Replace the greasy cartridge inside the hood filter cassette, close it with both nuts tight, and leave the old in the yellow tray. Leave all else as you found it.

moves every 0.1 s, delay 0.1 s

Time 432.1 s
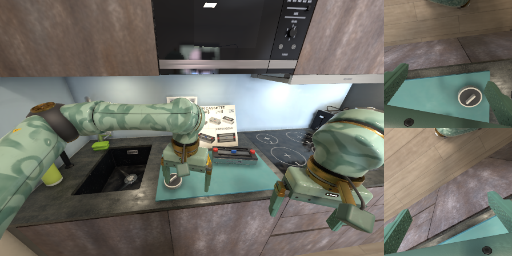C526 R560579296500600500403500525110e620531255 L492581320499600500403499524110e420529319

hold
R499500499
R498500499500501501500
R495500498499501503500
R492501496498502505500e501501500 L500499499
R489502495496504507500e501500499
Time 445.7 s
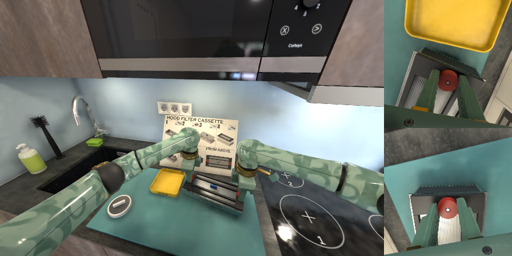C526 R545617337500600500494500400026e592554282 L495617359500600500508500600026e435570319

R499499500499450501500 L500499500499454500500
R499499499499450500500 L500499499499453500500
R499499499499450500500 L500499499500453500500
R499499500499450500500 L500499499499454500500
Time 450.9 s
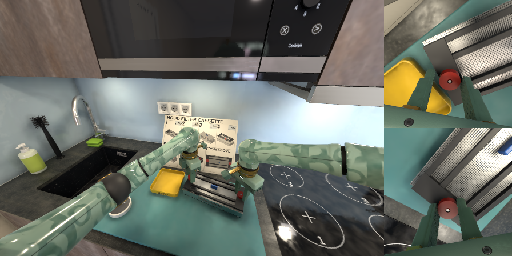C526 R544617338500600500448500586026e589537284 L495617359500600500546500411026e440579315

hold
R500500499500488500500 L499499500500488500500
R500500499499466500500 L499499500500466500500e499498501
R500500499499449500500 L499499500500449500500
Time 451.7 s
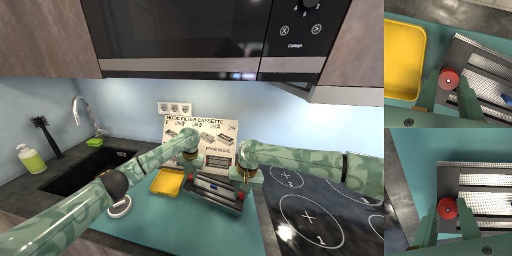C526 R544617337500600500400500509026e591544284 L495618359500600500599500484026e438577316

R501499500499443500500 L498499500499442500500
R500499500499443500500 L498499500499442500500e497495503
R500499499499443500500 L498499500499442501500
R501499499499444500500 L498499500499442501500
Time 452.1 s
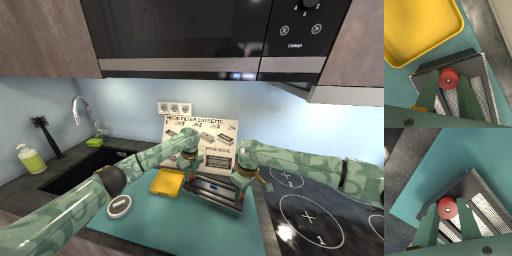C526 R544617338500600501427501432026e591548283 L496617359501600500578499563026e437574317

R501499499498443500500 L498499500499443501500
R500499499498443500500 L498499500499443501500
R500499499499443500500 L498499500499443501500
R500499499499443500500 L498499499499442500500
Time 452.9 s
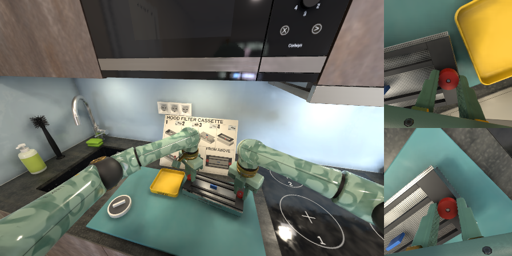C526 R545617337500600501574501433026e592559281 L495617359499600501430499571026e435568319

R499499499498443499500 L500499499499443499500
R499499499498443499500 L501499498499443499500
R499499500499443500500 L501498498499443499500
R499499500499443500500 L502498498499443499500
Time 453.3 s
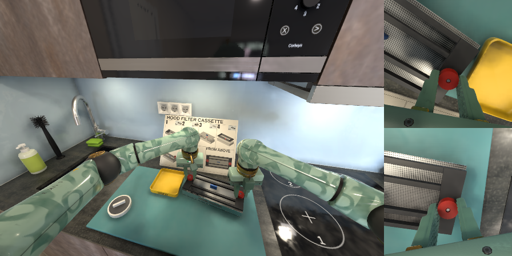C526 R545617337500600500600500509026e591562281 L495617360499600500400499496026e434564320

R498498500499443500500 L502498498499443499500
R498498500499456500500 L502498498500456499500
R497498500500478500500 L502499498500478499500
hold
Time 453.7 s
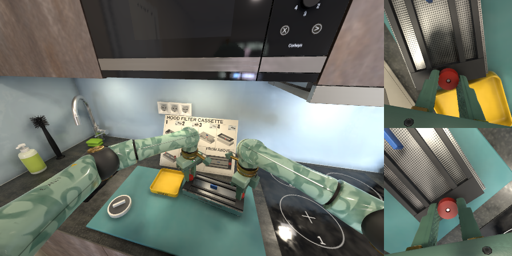C526 R545618337500600500570500572026e590567280 L494617359499600500427500432026e433560321

hold
hold
R497498500500500500512 L503498499500501499512
hold
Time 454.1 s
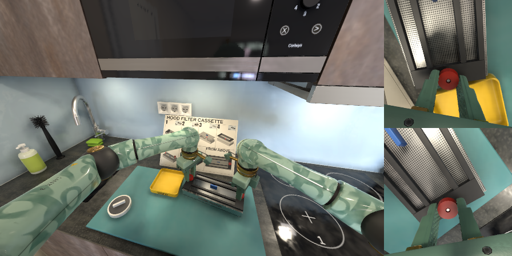C526 R545617337500600500569500572038e590567281 L495617359500600500427500431038e433560321

L500499499
hold
R500499499501513500500 L500500499500512500500
R500499499501535500500 L500500500500534500500
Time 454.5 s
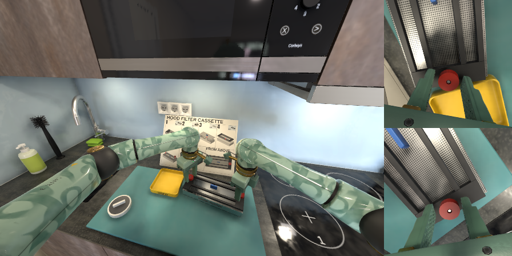C526 R544617337501600500574500568038e590566281 L495617359500600500423500436038e433560321

R501500499501551500500 L500500500500551500500e503511498
R501500499501556500500 L500499500501556500500
R500500499501557500500 L500500499501557500500
R500499499501557500500 L500499499501557500500
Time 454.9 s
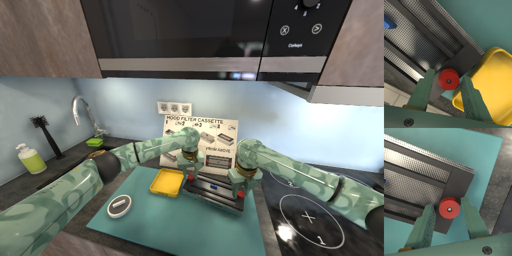C526 R544617337500600500600500497038e591562281 L495617359500600500400500508038e434564320

R500499499501557500500 L500500499500557500500
R500499499501557500500 L500499500500557500500
R500500499501557500500 L500500499501557500500
R500500500501557500500 L500499499501557500500
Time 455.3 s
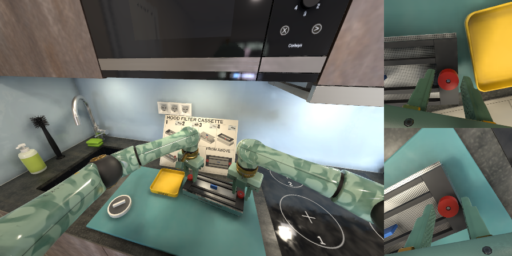C526 R544617337500600500572500431038e592559282 L495617359500600500431500573038e435566320

R500500499500556500500 L500500499501557500500
R500499499500557500500 L499500500501557500500
R500499499501557500500 L500500500501556500500
R500499499501557499500 L500500499500557500500e505510497
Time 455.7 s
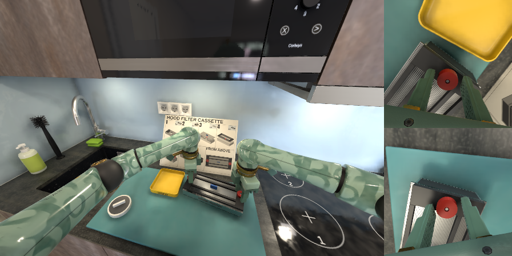C526 R544617337500600500488500401038e592553283 L495617359500600500517500598038e436570319

R501499499501556499500 L500499499500557500500
R500500499501557500500 L500500499501557500500
R500499500501557500500 L500499500501556500500
R500499499500557500500 L500499500501557500500
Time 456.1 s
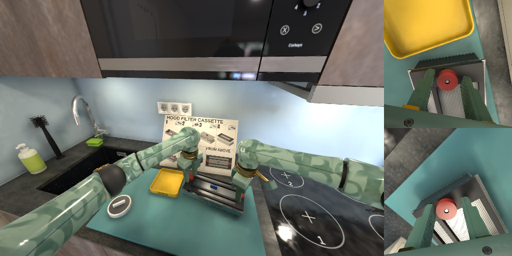C526 R544617337500600500419501442038e591548283 L495617359500600500584500554038e437574317

R500499499501556500500 L500500499501557500500
R501500499501557500500 L500500499501557499500
R500500499501557500500 L500500499501556500500
R500499500500557499500 L499500500501557500500e506509496
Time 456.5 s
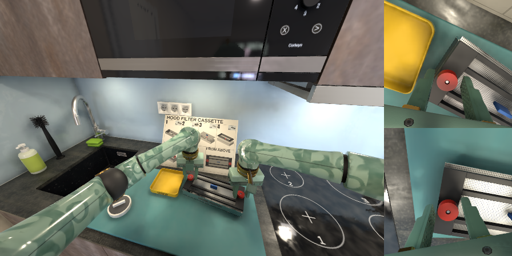C526 R545617337500600500401500510038e591544283 L495617359500600500599500484038e438576317

R500499499500556499500 L500499500500557500500
R500499499501557499500 L500500499500557500500
R500499499501545500500 L500499499501544500500
R500499500501523500500 L500499499501523500500
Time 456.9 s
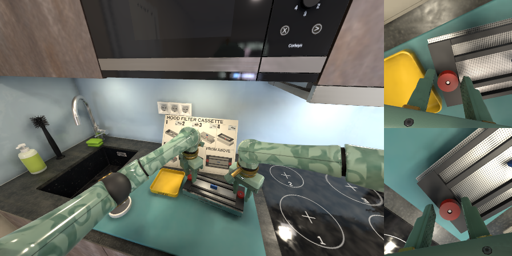C526 R544617337500600500444500583038e589538284 L496617359500600500551500414038e440579315

hold
L500500500
R500500499500499500476 L500500500500499500476
hold
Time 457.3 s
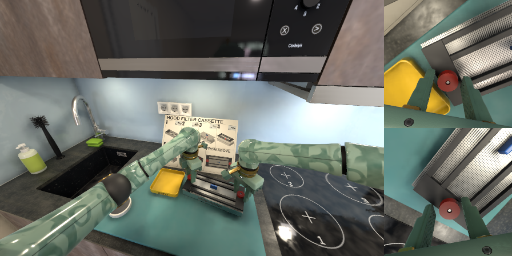C526 R544617337500600500448500586038e588537284 L496617359500600500546500411035e441579315

hold
hold
R501499500500488500500 L499499500500488500500
R500499500499466500500 L499499500500466500500
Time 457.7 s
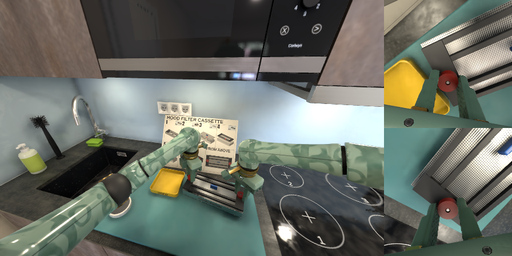C526 R544617337500600500443500582027e589538284 L496617359500600500552500414026e441579315

R500499500499449501500 L499499499499449500500
R500499499499443501500 L499499499499443500500e496495502
R500499499499443500500 L500499499499443500500
R499499499499443500500 L500499499499443500500
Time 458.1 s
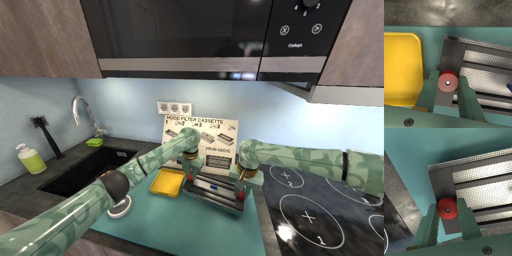C526 R545617337500600500404500529027e590542284 L496617359500600501594501465026e439578316

R499499499499443500500 L500499499499443500500
R499499500499443500500e501509499 L500499499499443499500
R499499500499443501500 L501499499499443499500
R499499500498443501500 L501499499499443499500
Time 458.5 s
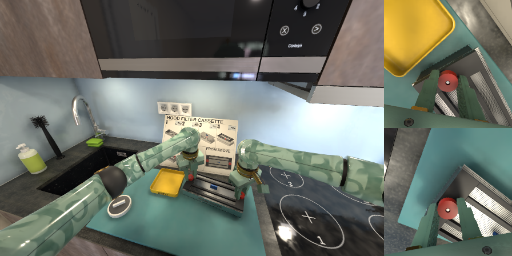C526 R545617338500600501420501440027e592548283 L495617359499600500584500555026e437574317

R499499499498443501500 L501499499499443499500
R498499499499443501500 L501499499499443500500e498495502
R498499499499443501500 L501499499499443500500
R498499500499443501500 L501499499499443500500
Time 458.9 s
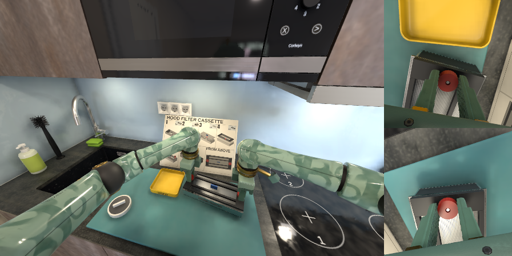C526 R545617337500600500480501402027e592552282 L495617359499600500526500597026e436571318

R498499500499443501500 L501499499499443500500
R498499500499443500500 L501499499500443499500
R498499499498443500500 L501499499500443499500
R497499499498443500500 L501499499499443499500
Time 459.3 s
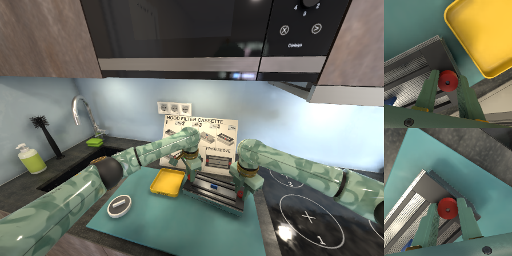C526 R545617337500600501567500425027e592559282 L495617359499600501437499578026e434567320

R497499499498443500500 L502499499499443499500e499495501
R498499500499443500500 L502499499499443499500
R498499500499443500500e496506501 L502499499499443499500
R497499500499443500500 L501499499499443499500
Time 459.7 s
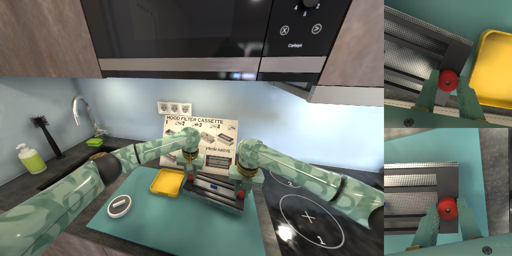C526 R545617337500600501599500488027e592562281 L495617359499600500401499516026e434565320

R497498500499442500500 L501499499500443499500
R497499500499443500500 L501499499500443499500
R497499499499455500500 L502499498500455499500
R497498499500477500500 L502499498500478499500
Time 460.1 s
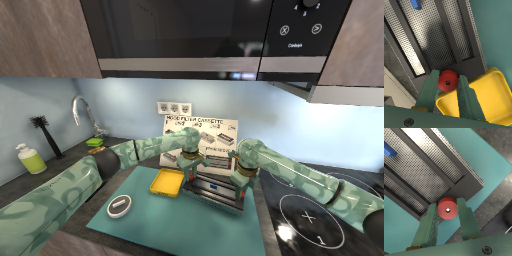C526 R545617337500600500573500568027e590567280 L495617359499600500424499435026e434560321

hold
hold
R497498500500500500511 L501499498500500499511
hold
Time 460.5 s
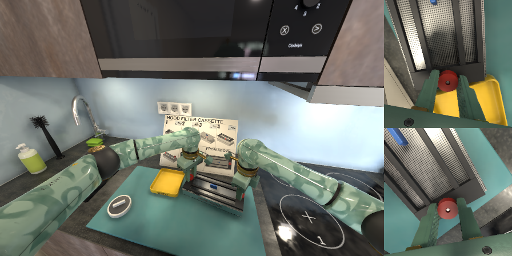C526 R545617337500600500569500573032e590567280 L495617359499600500428499430028e434560321

L501499499
hold
R500500499500504500500 L500499500500504499500
R500500499500524500500 L500499499500523499500
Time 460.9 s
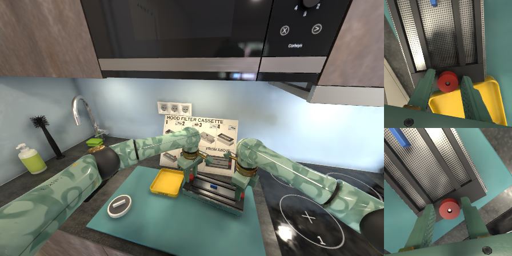C526 R544617337500600500570500571038e589567281 L496617359500600500427500432037e433560321

R500499499501544500500 L499500499500544500500
R500499499501555500500 L500500500501555500500
R501500499501557500500 L500500500501557500500
R501500499501557500500 L500499500501557500500
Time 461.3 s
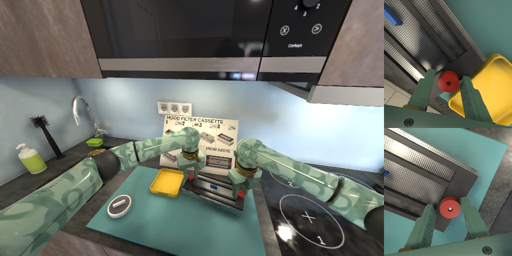C526 R544617337500600500598500518038e590564281 L496617359500600500401500487037e434562321

R500499499501557500500 L500499499501557500500
R500499499501557500500 L500500499501557500500
R500500499501557500500 L500500500501557500500e503511497
R500500499500557500500 L499500500500557500500
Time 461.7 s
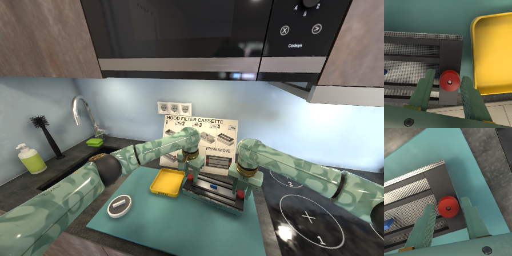C526 R545617337500600501573500431038e592558282 L496617359500600500431500572037e435567320

R500499499500556500500 L499499500500557500500
R500499500501557500500 L499499500501557500500
R500500499501557499500 L500500499501557500500
R500499499500557499500 L500500499501557500500
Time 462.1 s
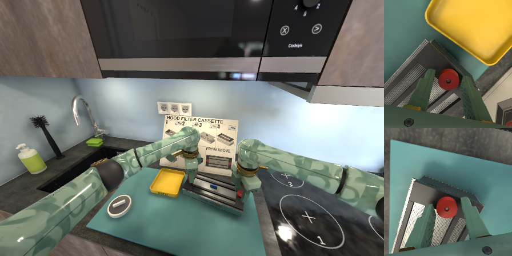C526 R545617337500600500498500400038e592554282 L495617359500600500507500600037e436570319

R500499499500556500500 L500499500501557500500
R500499500501556500500 L500499500501557500500
R501500499501557499500 L500500499501557500500e504511496
R500500499501557500500 L500500499501556500500
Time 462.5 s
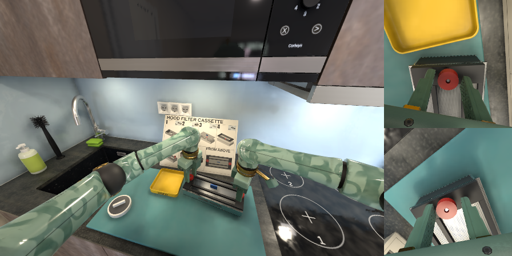C526 R544617338500600500433500426038e592550283 L496617359500600500572500570037e437572318

R500499499501557500500 L500500499501556500500
R501499499501557500500 L500499500501557500500
R500499499500556500500 L499500500501557500500
R500500499500557499500 L499500500500557500500
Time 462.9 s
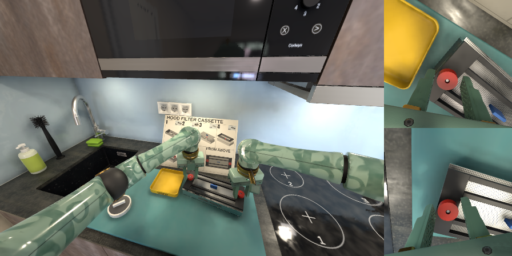C526 R545617337500600500400500500038e591545283 L496617359500600500600500494037e438576317

R500500499501557499500 L500499500500557500500
R500499500501557499500 L500500499501557500500
R501499499501553500500 L500500499501553499500
R500499499501534500500 L500499499500534500500e504506497
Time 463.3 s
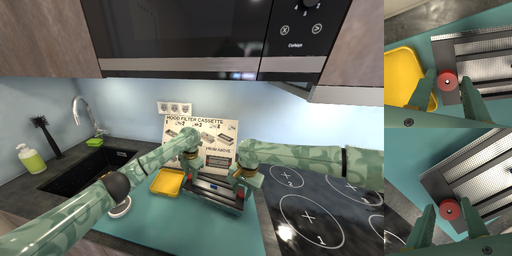C526 R544617337500600500432500573038e589539284 L495617359500600500564500423037e440578315

R500499499500513500500 L500500500500513500500
L500500500
R500500500500500500476 L500499500500500500476
L500499499
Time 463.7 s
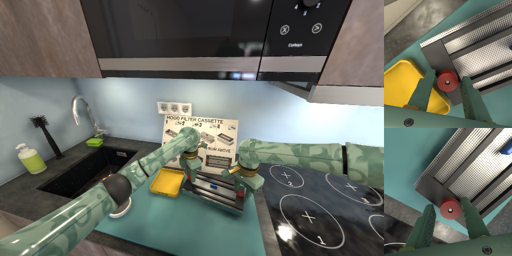C526 R545617337500600500448500586038e589537284 L495617359500600500546500411035e441580315

hold
hold
R501499499500496500500 L499499500500496500500
R500499499500476500500 L499499500500476500500
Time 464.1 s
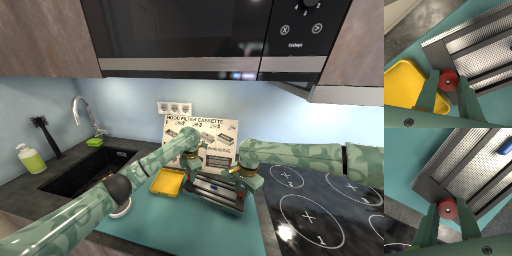C526 R544617337500600500448500585026e589537284 L496617359500600500547500411026e441580315

R500499499499455500500 L499499500500456500500
R500499499499445500500 L499499499500445500500
R500499500499443501500 L500499499499442500500
R500499500499443500500 L500499499499442500500e498494502
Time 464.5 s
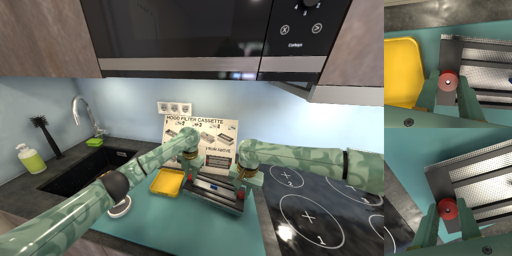C526 R544617337500600500408500538026e590541284 L495617359500600500590500456026e439578316

R499499499499443500500 L500499499499443500500
R499499499499443501500 L500499499499443500500
R499499499499443501500e502509499 L500499499499443500500
R499499500499443501500 L500499499499443500500
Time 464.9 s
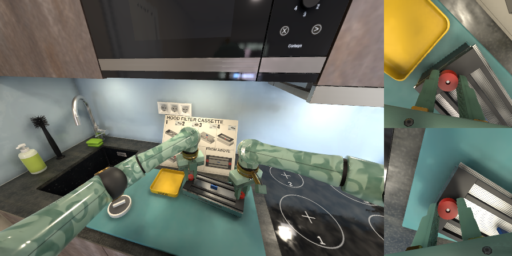C526 R545617337500600500414500448026e592548283 L495617359500600501588500547026e437574317

R499499500499443501500 L500499499499443500500
R498499500499443500500 L501499499499443500500
R498499499499443500500 L501499499499443500500
R498499499499443501500 L501499499499443500500e499495501
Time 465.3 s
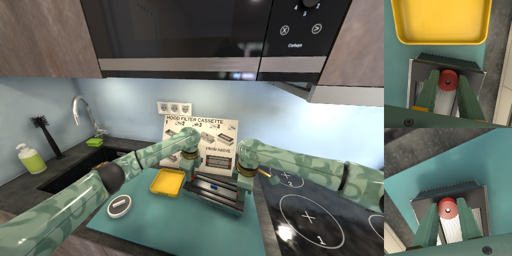C526 R545617337501600501470501405026e592551283 L495617359499600501535499594026e436571318

R498499500498443501500 L501499499499443499500
R498499500498443500500 L501499499499443499500
R498499500499443500500 L501499499499443499500
R497499499499443500500 L501499499499443499500
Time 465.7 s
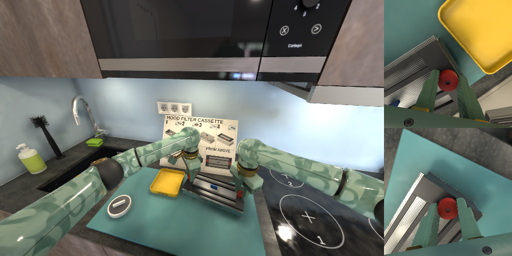C526 R545617338500600500550500413026e592557282 L495617359499600501454499589026e435569319

R498499499499443500500 L501499499499443499500
R498499500498442500500 L501499498499443499500
R498499500498442500500 L501499499499443499500
R497499500499443500500 L501499499499443499500
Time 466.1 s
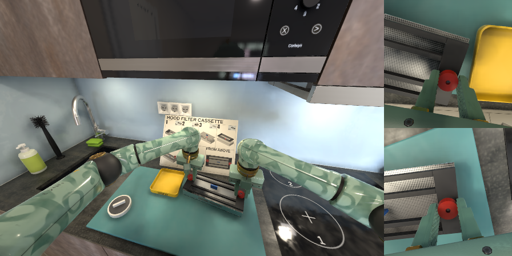C526 R545617337500600500599500489026e591563281 L495617359499600500401499516026e434564320

R497499499499443500500 L502499499499443499500
R498498500499443500500 L502499498500443499500e498495501
R498498500499447500500 L502499498500447499500
R497498500500466500500 L502499498500466499500
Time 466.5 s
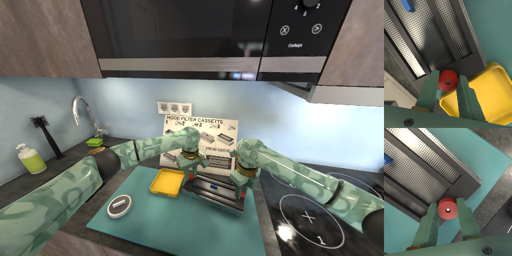C526 R545617337501600500577500564026e590567280 L495617359499600500421499439026e434560321

R497498499
R497498499500498501500
hold
hold
R497498500500500501512 L502499499500501499512
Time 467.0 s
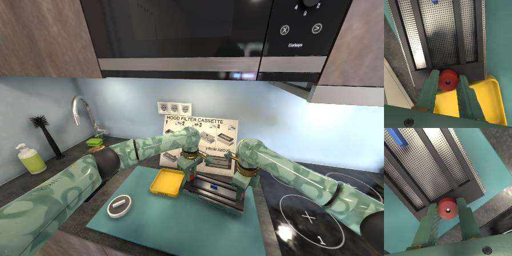C526 R545617337501600500569500573026e590568280 L495617359499600500428499431026e434560321

hold
L500499499500500499500
hold
R500500499500504500500 L499500500500504500500
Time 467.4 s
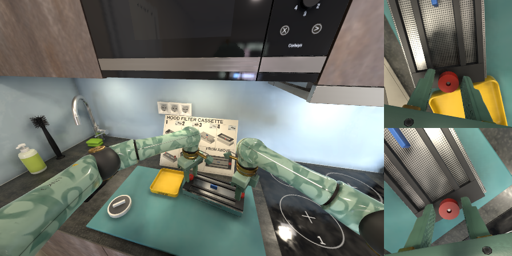C526 R545617337500600500569500573038e589568281 L496617359500600500428500431038e434560321

R500500499500523500500 L499500500500523500500
R500499499501544500500 L500499499501544500500
R500499499501555500500 L500499499501555500500
R500500499501557500500 L499500500501557500500
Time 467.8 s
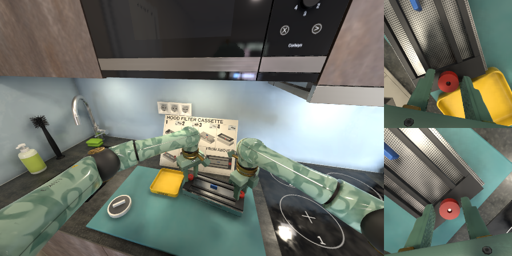C526 R544617337500600500588500547038e590566281 L496617359500600500410500457038e434561321

R501500499501557500500 L500500500500557500500
R501500499500557500500 L500499500500557500500
R500499499500556500500 L500499499501557500500
R500499499501556499500 L500500499501557500500
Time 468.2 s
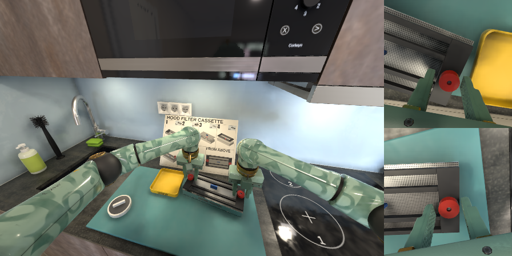C526 R545617337500600500594500467038e591561281 L496617359500600500407500538038e434565320

R500499499501557499500 L499500500501557500500
R500499499501557500500 L499499500501557500500
R500500499501557500500 L500500499500557500500
R500500499501557500500 L500500500501557500500e505511497
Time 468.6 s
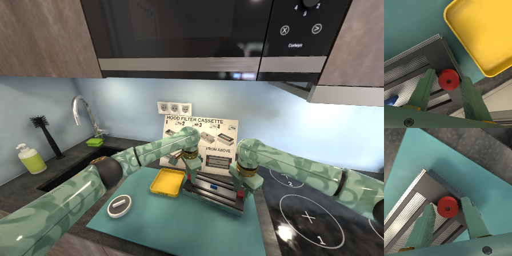C526 R545617337500600500540500408038e592557282 L495617359500600500466500594038e435568319

R500500499500556500500 L500500500501556500500
R500499500500556500500 L500500499501556500500
R500499500501556500500 L500499499501557500500
R500499499501557500500 L499499500501557500500
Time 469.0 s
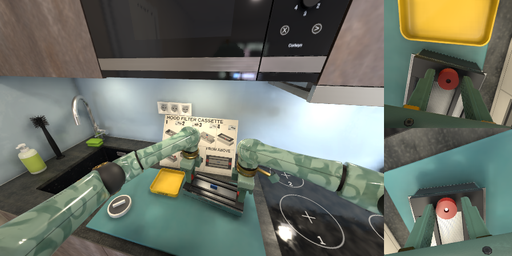C526 R544617337500600500459500409038e592552283 L496617359500600500546500589038e436572318

R501499499501557500500 L499500500501557500500
R500500499500557499500 L500500500501557500500
R500500499500557499500 L500499500501557500500
R500499499501557500500 L500500499501557500500
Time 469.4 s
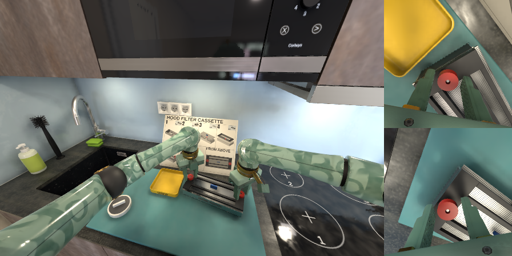C526 R544617337500600500405500468038e591547283 L495617359500600500597500525038e438575317

R500499499501557500500 L500500499500557500500e506510495
R501499499501556499500 L500499499500557500500
R500499499501556499500e494483502 L500500500501557500500
R500500499501553500500 L499500500501553500500
